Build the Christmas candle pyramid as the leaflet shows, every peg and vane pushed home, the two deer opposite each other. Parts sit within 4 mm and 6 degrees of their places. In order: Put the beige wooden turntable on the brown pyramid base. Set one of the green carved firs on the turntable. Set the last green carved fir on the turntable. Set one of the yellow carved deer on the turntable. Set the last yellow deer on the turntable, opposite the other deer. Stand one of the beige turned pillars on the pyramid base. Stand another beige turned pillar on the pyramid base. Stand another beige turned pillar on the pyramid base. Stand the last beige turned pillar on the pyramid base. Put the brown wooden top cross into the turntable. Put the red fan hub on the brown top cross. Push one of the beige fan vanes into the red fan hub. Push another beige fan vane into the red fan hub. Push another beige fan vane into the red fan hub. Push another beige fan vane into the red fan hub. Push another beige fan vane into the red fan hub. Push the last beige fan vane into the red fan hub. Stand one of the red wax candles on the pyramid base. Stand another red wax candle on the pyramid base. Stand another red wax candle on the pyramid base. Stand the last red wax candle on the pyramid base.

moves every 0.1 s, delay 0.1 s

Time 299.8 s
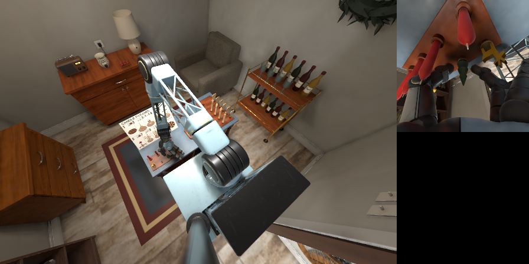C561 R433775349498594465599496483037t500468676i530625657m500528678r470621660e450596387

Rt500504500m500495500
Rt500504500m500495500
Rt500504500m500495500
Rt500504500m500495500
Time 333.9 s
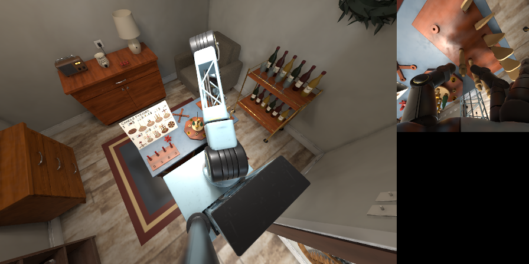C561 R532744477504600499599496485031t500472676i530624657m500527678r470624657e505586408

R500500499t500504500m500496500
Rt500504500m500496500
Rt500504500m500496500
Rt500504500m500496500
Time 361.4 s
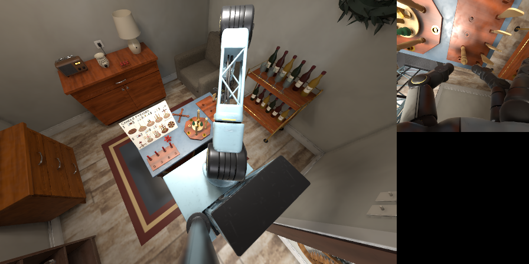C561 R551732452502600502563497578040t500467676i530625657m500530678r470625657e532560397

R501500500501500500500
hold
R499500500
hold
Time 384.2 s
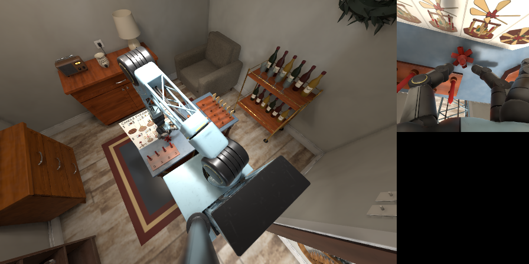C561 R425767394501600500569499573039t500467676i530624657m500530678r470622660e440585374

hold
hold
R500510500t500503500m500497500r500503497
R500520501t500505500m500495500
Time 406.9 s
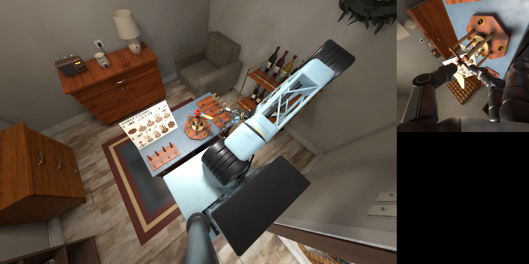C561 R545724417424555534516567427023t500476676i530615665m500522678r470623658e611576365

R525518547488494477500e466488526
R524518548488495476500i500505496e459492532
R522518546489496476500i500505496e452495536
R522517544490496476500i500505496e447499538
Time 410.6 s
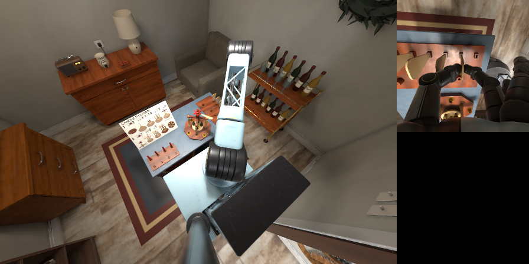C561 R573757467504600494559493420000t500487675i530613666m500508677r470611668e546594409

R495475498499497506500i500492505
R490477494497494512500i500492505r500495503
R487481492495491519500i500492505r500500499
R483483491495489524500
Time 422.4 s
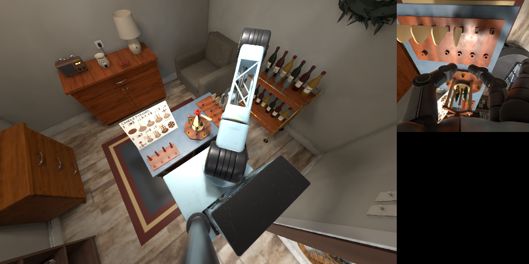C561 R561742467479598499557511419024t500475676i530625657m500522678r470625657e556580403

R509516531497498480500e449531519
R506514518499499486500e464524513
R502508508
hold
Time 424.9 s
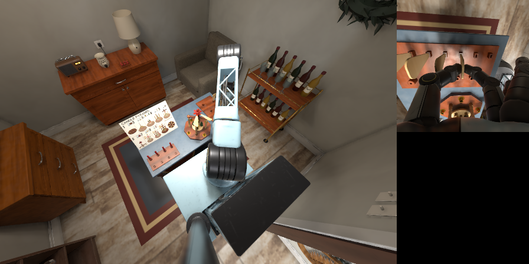C561 R565757478504600494559493420000t500488675i530615665m500508677r470615665e536600412

R499481499500500501500i500492505r500492505
R496476496499497506500i500492505r500492505
R493476492497495512500i500492505r500493504
R491479487496492519500i500492504r500493504
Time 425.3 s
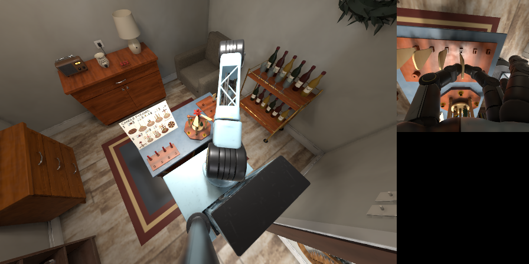C561 R564750477499600494562496421000t500488675i530606671m500508677r470606671e538594411

R487481482496489524500
R484481479497488527500r500495503
R483478478497488529500i500496502r500496502
R482477476498488529500
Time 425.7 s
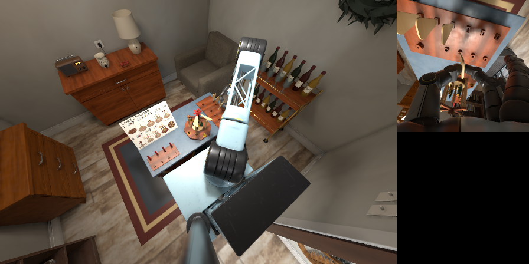C561 R557742469470594487571513431000t500488675i530599675m500508677r470600675e557589406

R482476475499488530500e555513481
R480477474500488530500e550517482
R480478473500488530500i500499500r500499500e543522484
R478479473500488529500e537526487
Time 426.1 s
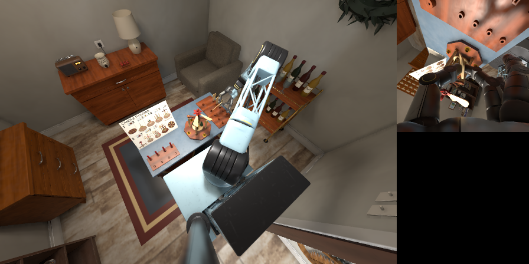C561 R549732459439576478572541444000t500488675i530596676m500508677r470597676e577592399

R478479473500489529500e533529488
R480479474500489530500r500498501
R482481475500489530500
R483483479500490527500
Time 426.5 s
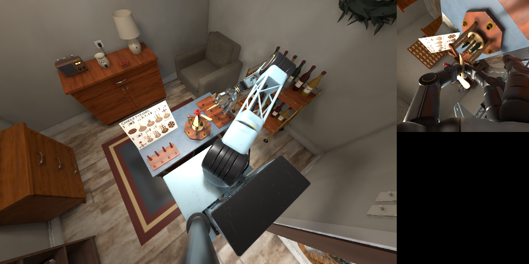C561 R540722448419548466559567455000t500488675i530595676m500508677r470596676e590602394

R485486482500492523500
R486490486500494516500
R488496489500497510500
R491498494
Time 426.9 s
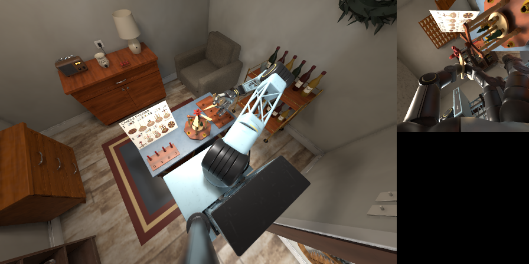C561 R534717441413526458543581461000t500488675i530595676m500508677r470595677e595613392

hold
hold
hold
hold
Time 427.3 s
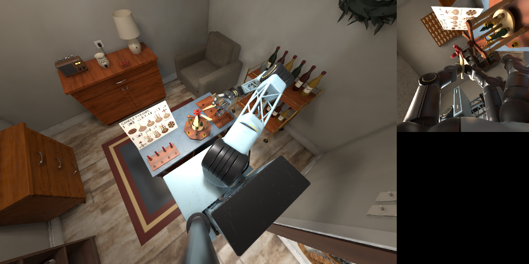C561 R532717440412523458541582461000t500488675i530595676m500508677r470594677e595614392

R500500500
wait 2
R499500499
R498500498
R497500497
R497500496501500499500
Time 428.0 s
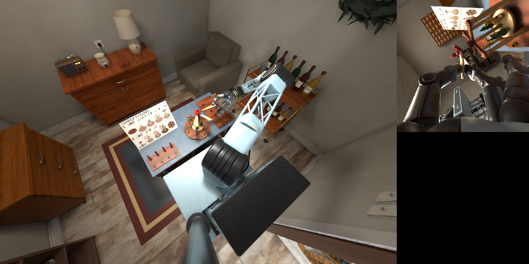C561 R532717439412523458541582461000t500488675i530595676m500508677r470594677e595614392

R497500496
R496500497
R495501498
R495501498
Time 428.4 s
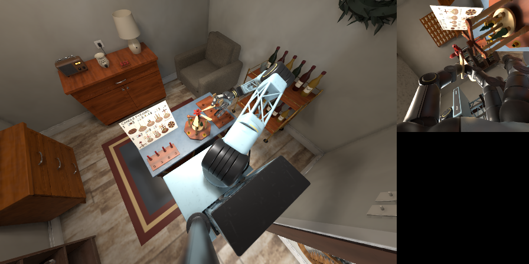C561 R530717438413524458542582461000t500488675i530595676m500508677r470594677e596612392

R495500497
R495500497
R494501498
R494501498
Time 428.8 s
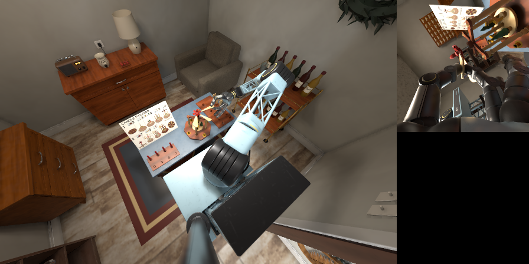C561 R528717437413524458542582461000t500488675i530595676m500508677r470594677e595612392

R495501498
R495501498
R495500498
R495499498500500499500
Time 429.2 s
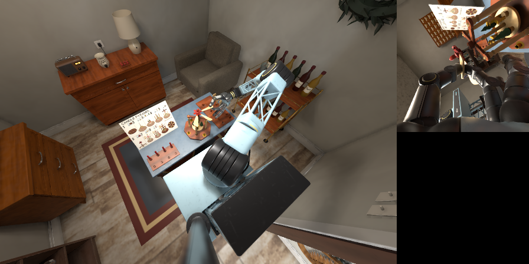C561 R526718436413524458542582461000t500488675i530595676m500508677r470594677e595612393

R495498497501500498500
R495498497
R496498498
hold
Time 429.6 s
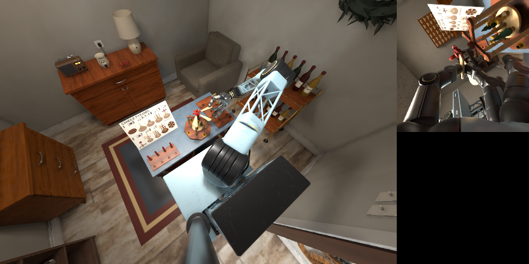C561 R524717435413526458543582462000t500488675i530595676m500508677r470594677e594609393

hold
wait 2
Re490495506
Re482492511
R499500500e476490514
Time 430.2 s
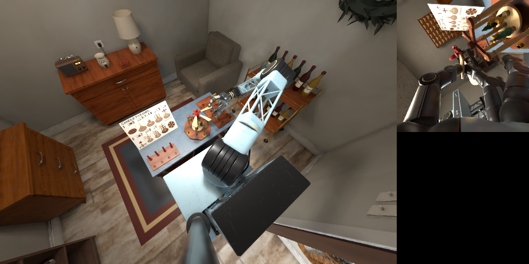C561 R524717435413526458543582462000t500488675i530595676m500508677r470594677e592608393

Re478491512
Re477492512
Re477494512
Re477494511
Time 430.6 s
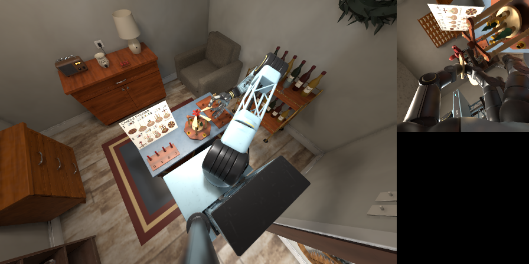C561 R524717435413526458543582462000t500488675i530595676m500508677r470594677e583604398

Re476495511
R501500496500502500500
R502500492500507500500
R506500485500514500500
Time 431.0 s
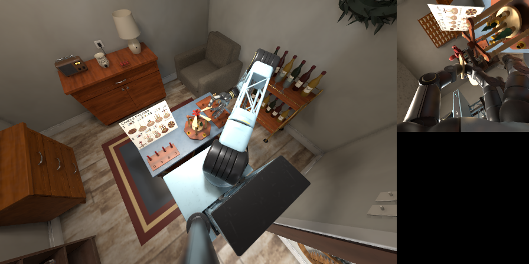C561 R524717435413526459543582462000t500488675i530595676m500508677r470594677e576601402

R507500478500520500500e527477480
R506500473499523500500
R504500472500525500500
R502501471500525501500
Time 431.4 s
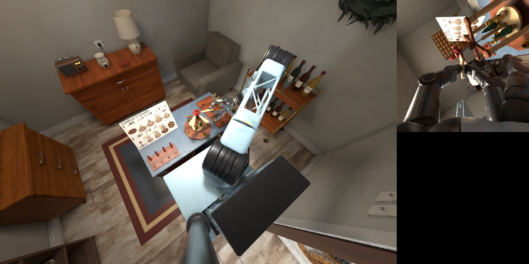C561 R526718427405526482531582452000t500488675i530595676m500508677r470594677e586594395

R500500471500525501500
R497500472500524500500
R495500473500524500500
R492500473500524500500
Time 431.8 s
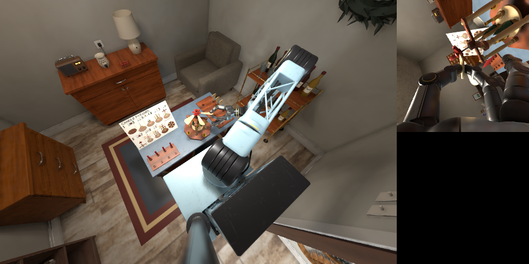C561 R526718417404525516512582444000t500488675i530595676m500508677r470594677e601588382

R490500474499523500500
R490499479500520500500
R491500485500515500500
R494500491500509500500
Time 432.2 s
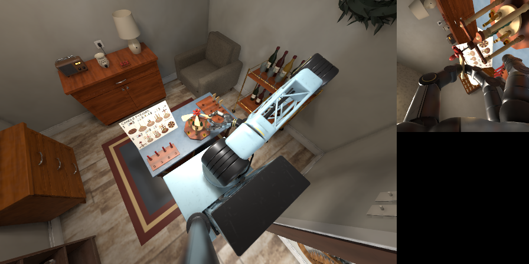C561 R523718407414524546493582444000t500488675i530595676m500508677r470594677e615591369

hold
hold
hold
Rt500523489m500464478
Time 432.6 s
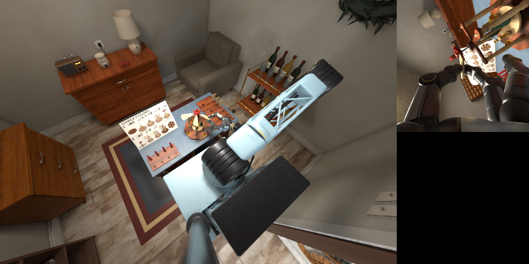C561 R522718405418524552489582444000t500488675i530595676m500508677r470594677e618593366

Rt500511495m500482491
Rt500499500m500499500
Rm500501500
hold
Rt500500499m500500499
Rt500499499m500500499
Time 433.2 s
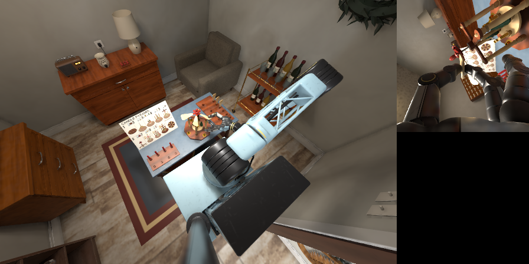C561 R522718405418524552489582444001t500486675i530595676m500511678r470594677e618593366

Rt500496499m500503499
Rt500496500
Rm500503500
Ri500513493m500503501r500514493
Rt500500501i500517491m500503501r500519490
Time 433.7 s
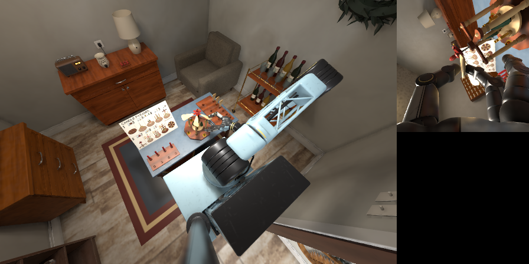C561 R522718405418524552489582444008t500482674i530595676m500513677r470594677e618593366

Rt500499501i500517490r500518489
Ri500516489r500512491
Ri500514490r500509493
Rm500502500r500511491
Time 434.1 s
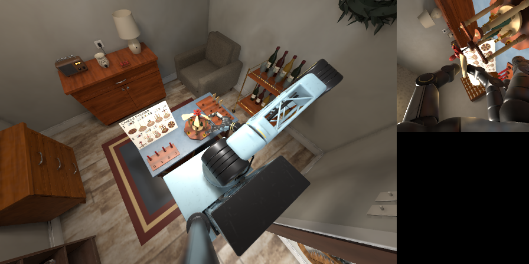C561 R522718405418524552489582444011t500482675i530613666m500516678r470613666e618593366

R504499497t500495500i500506495m500505500
R512497491t500494500m500506500
R521498493498499498500
R528502501496497495500
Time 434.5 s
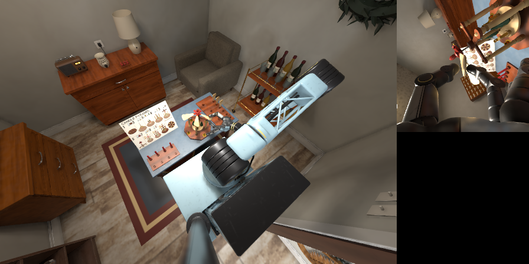C561 R524718404418524552489582444018t500478675i530624658m500520678r470624658e619592364

R531509519493494491500
R533515536490492486500
R528516547488492484500
R521515551488492483500e453474532
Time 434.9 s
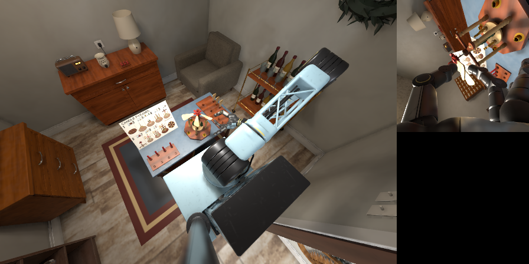C561 R536721410419538544503577437023t500476675i530624657m500522678r470624657e611581368

R515514553488493482500e458481527
R512514555488494481500e465487522
R511515556488495480500e468494522
R511516556488495480500e466499525
